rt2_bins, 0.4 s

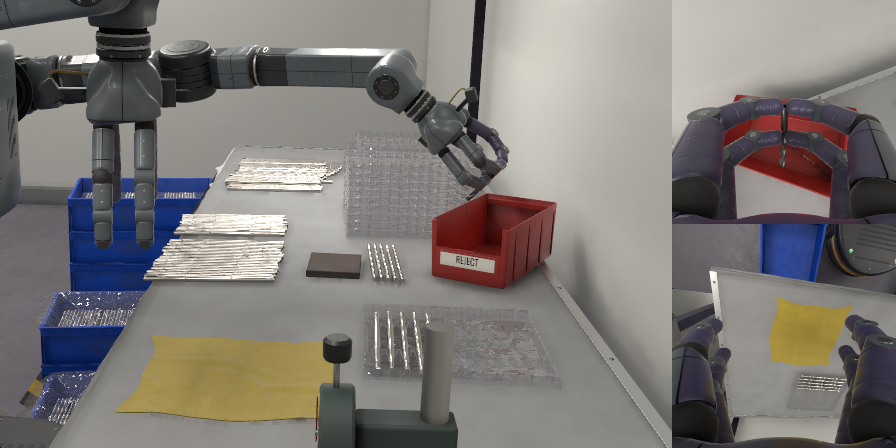R 475 -579 255, -1 6 -100, -16 99 6, 151, tips 22 -87 176, 22 87 176, -22 87 176, -22 -87 176. L 1022 61 188, 78 -7 -62, -28 -92 -26, 2, tips 22 11 155, 22 -10 156, -22 -11 156, -22 11 156. Camera 710 -1650 521, 1 97 -25, 100 0 3

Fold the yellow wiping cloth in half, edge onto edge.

0 130 132 83 137 125 170 0 128 128 128 128 128 128 128 128 128 128 128 128 128 128 128 128 128 128 255 128 128 128 128 128 128 128 128 128 128 128 128
